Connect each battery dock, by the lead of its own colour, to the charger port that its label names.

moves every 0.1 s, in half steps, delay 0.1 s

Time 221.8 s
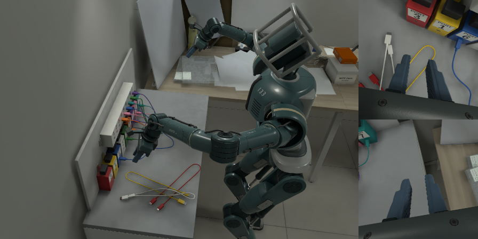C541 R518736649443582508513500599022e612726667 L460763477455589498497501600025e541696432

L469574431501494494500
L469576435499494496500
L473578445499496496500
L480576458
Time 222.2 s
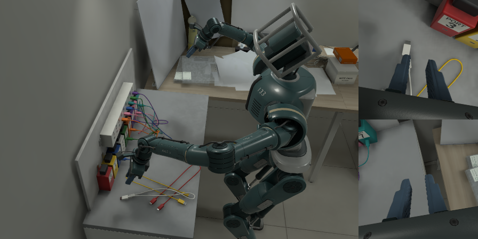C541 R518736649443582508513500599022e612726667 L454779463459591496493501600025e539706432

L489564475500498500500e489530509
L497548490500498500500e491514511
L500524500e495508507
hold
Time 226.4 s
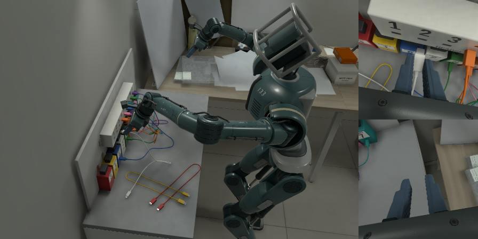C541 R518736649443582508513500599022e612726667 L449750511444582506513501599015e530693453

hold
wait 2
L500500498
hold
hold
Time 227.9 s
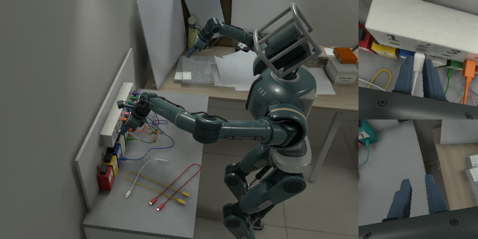C541 R518736649443582508513500599022e612726667 L445750511443582507513501599015e529695456

L482502502e494500517
L476502503
L472502502
L470502502
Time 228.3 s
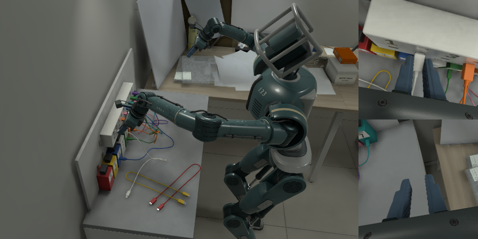C541 R518736649443582508513500599022e612726667 L443750512444582506513501599015e528695458

L474502501
hold
hold
L488502500
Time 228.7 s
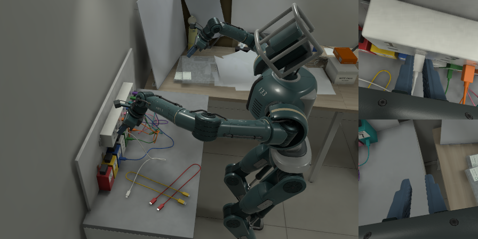C541 R518736649443582508513500599022e612726667 L443750512445583506513501599015e528696459

L498502498
L500500500
L500500500500498502510
L500500500500500500507
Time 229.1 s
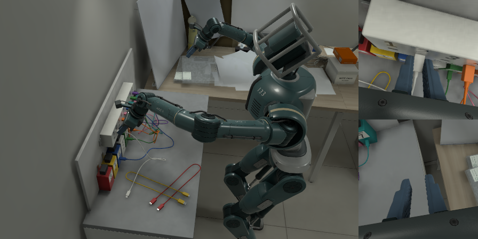C541 R518736649443582508514500599022e612726667 L443750512443582506512501599015e528695457

hold
hold
hold
hold
L510486499
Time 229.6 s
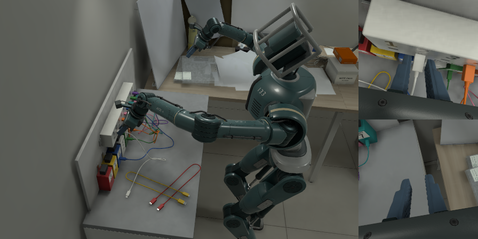C541 R518736649443582508513500599022e612726667 L443750512443582507513501599022e528695457

L524472495500498500503
L543456486500496502500
L559454476500490500500e529456460
L561470458500478500500
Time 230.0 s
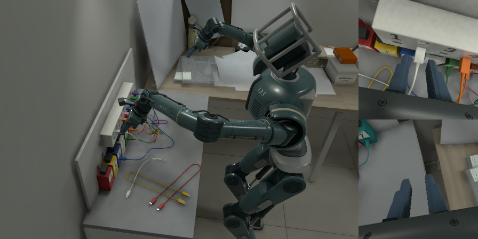C541 R518736649443582508513500599022e612726667 L448745510442582506511501599025e531691453

L553490443500466500500
L540504434500462498500
L530508434500462498500
L526514434500462500500
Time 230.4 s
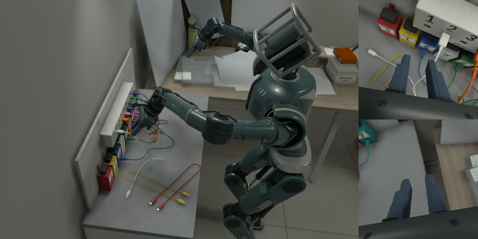C541 R518736649443582508513500599022e612726667 L460741500442582494490500600025e537685445

L522520435500460500500e512496482
L514530438500460500500e505500491
L507540443498462500500
L497550450498462498500
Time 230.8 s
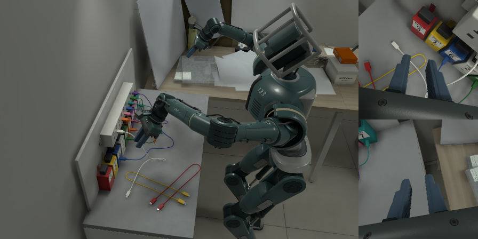C541 R518736649443582508513500599022e612726667 L464747484447581476459500591025e539686440

L490556457500462500500
L485558462500462500500e476542515
L483560466500462500500e474548518
L482564470500462500500e473542528
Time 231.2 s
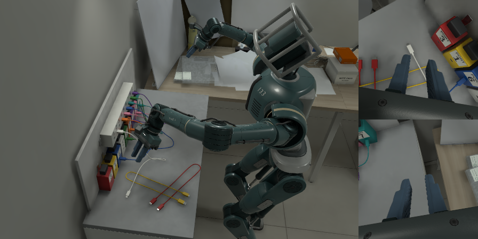C541 R518736649443582508513500599022e612726667 L463757476455582464438500579025e535691442

L480564472500462500500
L480564474500462500500
L481568476500462500500
L481578480500468500500
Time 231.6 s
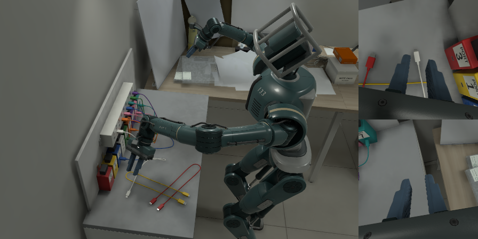C541 R518736649443582508513500599022e612726667 L458772469469582452416500555025e528704452

L480584486500478502500
L483574494500488502500
L490552499
L496524501
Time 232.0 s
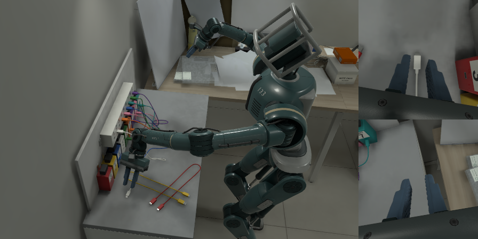C541 R518736649443582508513500599022e612726667 L454787467476582448409500542025e526713458

hold
L498500500
hold
hold
hold
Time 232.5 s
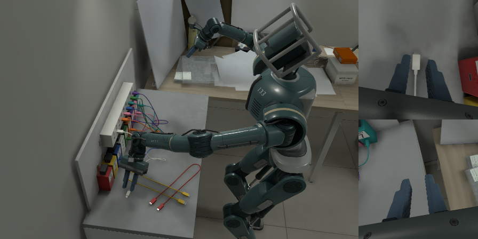C541 R518736649443582508513500599022e612726667 L453790467475582448409499542025e525716459

hold
hold
L500498502
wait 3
L499514496e497502506
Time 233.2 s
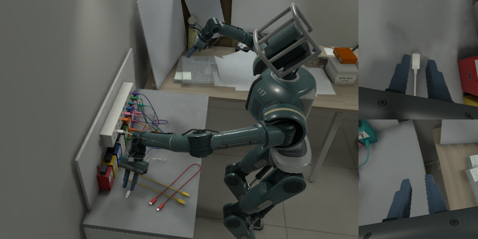C541 R518736649443582508513500599022e612726667 L454790467475582448409499542025e525716459

L497528494498502500500
L497530494
L500524498
L502514498
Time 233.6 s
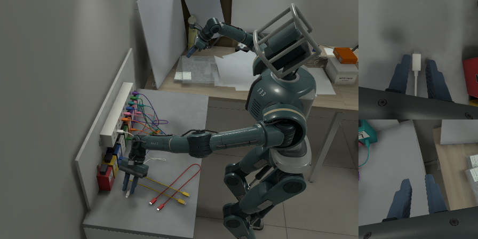C541 R518736649443582508513500599022e611727667 L453795466475581447410500543025e525718461

hold
hold
L500500500500500500475
hold
hold
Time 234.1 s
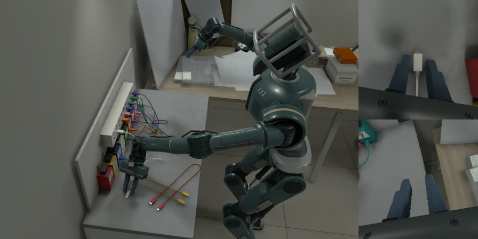C541 R518736649443582508513500599022e611727667 L453796466475581447410500543019e525719461

hold
hold
hold
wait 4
L502484500
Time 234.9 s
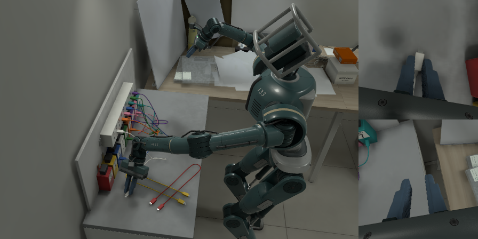C541 R518736649443582508513500599022e611727667 L453796466475581447410500543012e525719461

L504466499
L506440503500502500500
L511424509500506498500
L514410518500516498500e514436468
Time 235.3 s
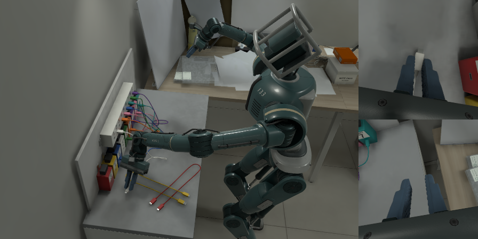C541 R518736649443582508513500599022e611727667 L455785467474581448411500545012e526711456

L520410528500528500500e519428463
L523416537500534500500
L524426543500536500500
L525432551500536500500
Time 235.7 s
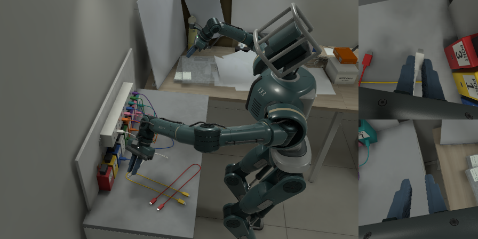C541 R518736649443582508513500599022e612726667 L459769473464581454421500562012e529701451

L528436557500536500500
L530444563500536498500
L531454567500538498500e512466498
L532468572500538500500e509472505
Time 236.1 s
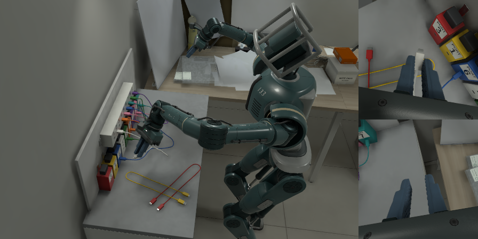C541 R518736649443582508513500599022e612726667 L466755487452581467444500583012e534691446

L534480578500536500500e503480510
L537494580500536500500e498490514
L537506580500538500500e494496517
L534522578500538500500e490504519
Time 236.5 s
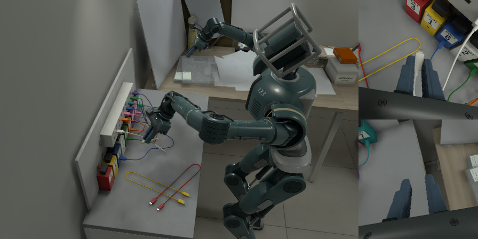C541 R518736649443582508513500599022e612726667 L473753502445581479465501594012e534688448

L528534575502536500500e487512522
L507550566502536500500
L485564552500536500500
L461572537500536500500
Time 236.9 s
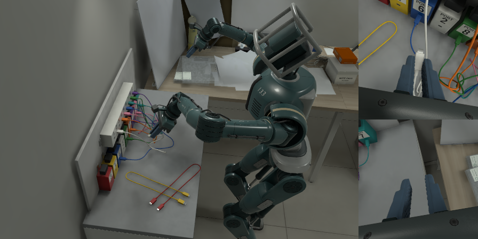C541 R518736649443582508513500599022e612726667 L475763518441581496495501600012e530693454

L445576525502532500500
L436578518502520500500e481550527
L431576515500510500500e481548541
L431568515e482554547
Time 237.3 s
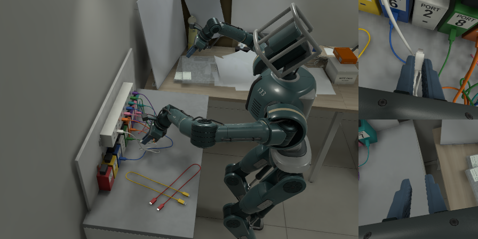C541 R518736649443582508513500599022e612726667 L462779523442581506512501599012e526704460

L435560511e487552542
L446544507e491538539
L462526503
L480512501
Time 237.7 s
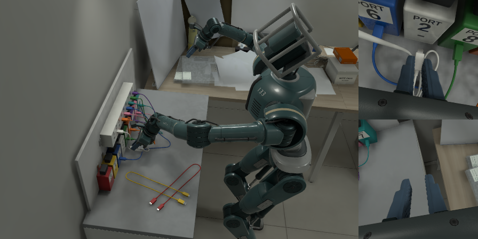C541 R518736649443582508513500599022e612726667 L452788525442581506512501599012e524711466

hold
hold
hold
hold
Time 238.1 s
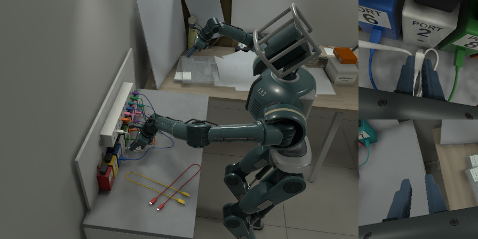C541 R518736649443582508513500599022e612726667 L450789525442581506512501599012e524713468

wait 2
L492498497
L483498496
L482500498
L486502502
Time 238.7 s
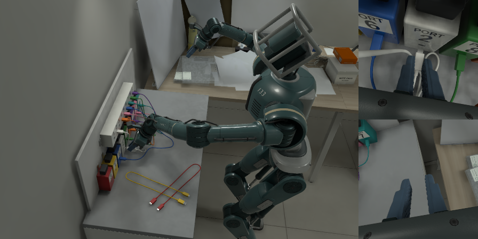C541 R518736649443582508513500599022e612727667 L448789524442581506512501599012e524714469

L490502503
L492504503
L488504502
L484504502
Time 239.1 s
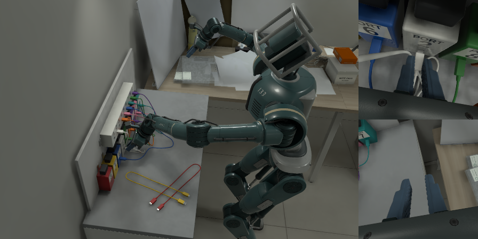C541 R518736649443582508513500599022e612726667 L447789525442581506512501599012e524715470

L478502503
L476502503
L472502502
L472502502
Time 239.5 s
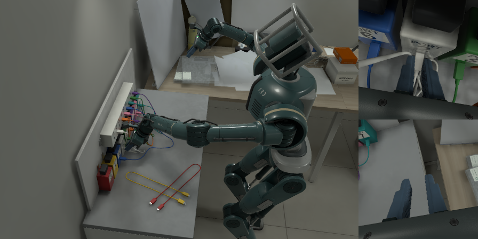C541 R518736649443582508513500599022e612727667 L445789525443582506512501599012e524716472

hold
L472502502
hold
hold
L486500500
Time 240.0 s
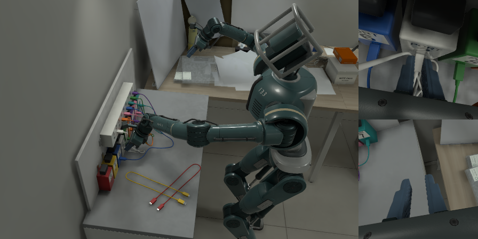C541 R518736649443582508513500599022e612726667 L445789525444583505512501599012e523716473

L498500498
L500500500
L500500500501500504510
L500500500500500502507
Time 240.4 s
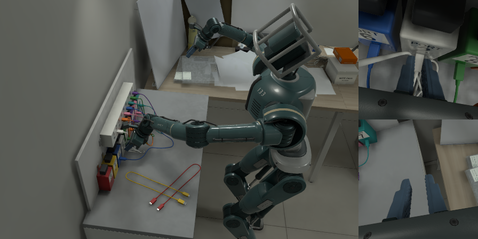C541 R518736649443582508514500599022e611727667 L445789525442581506512501599012e523716471

hold
hold
hold
hold
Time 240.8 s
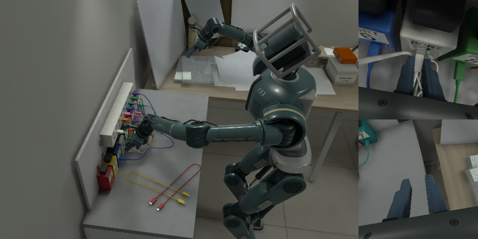C541 R518736649443582508513500599022e612727667 L445789525442581506512501599016e524716471

hold
hold
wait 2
L510486499
L524472497500500500503e503468479
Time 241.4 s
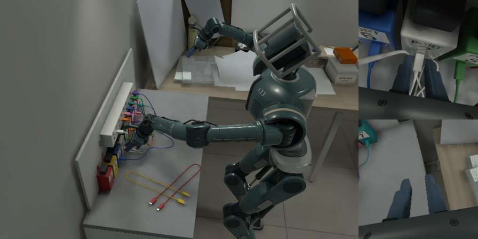C541 R518736649443582508513500599022e612727667 L445789525441581506512501599019e524715470

L545452492e507448463
L563440488e512444450
L575430484500502500500e519440441
L579432484500506500500e523442443
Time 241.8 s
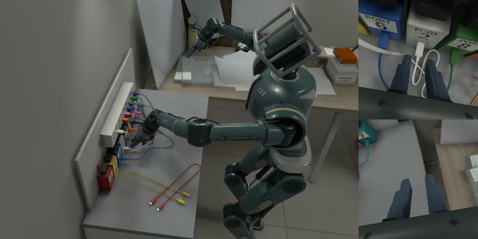C541 R518736649443582508513500599022e612726667 L456778523441581506512501599022e526703460

L569442485500520500500
L555456489500532498500
L539470491500538498500
L531476492500540498500
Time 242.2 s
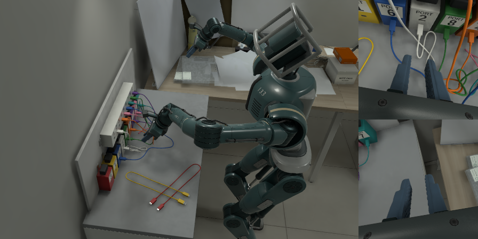C541 R518736649443582508513500599022e612726667 L470767520443581516528501596022e532696447

L527482492500540500500
L525484491500540500500
L523486489500538500500e523494463
L522488487500538500500
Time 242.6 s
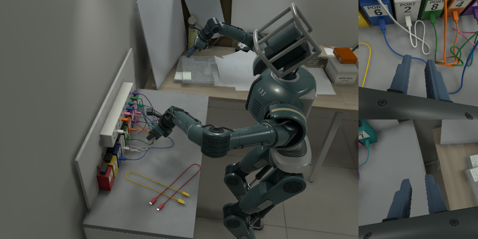C541 R518736649443582508513500599022e612726667 L475764519449581530552501585022e536696440

L524490487500540498500
L524492485500540498500
L522496483500540500500
L522500481500540500500
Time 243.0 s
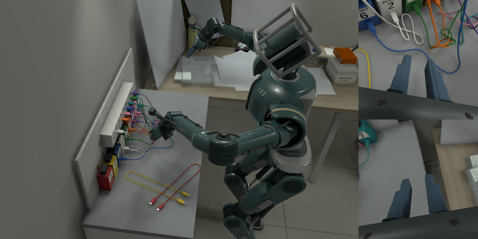C541 R518736649443582508513500599022e612726667 L480761515462581544576501565022e542698430

L521502477500540500500
L519504477500540500500
L517506478500540500500
L515508478500540500500
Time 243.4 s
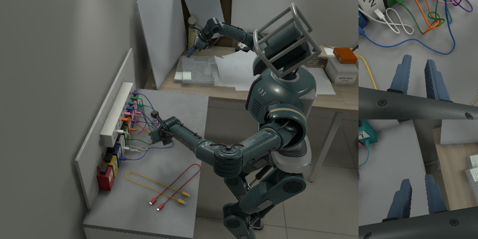C541 R518736649443582508513500599022e612726667 L484762511474581552590501544022e544702425

L515510476500540500500
L515512476500540500500e501516496
L515512476500540500500
L515510476500538500500
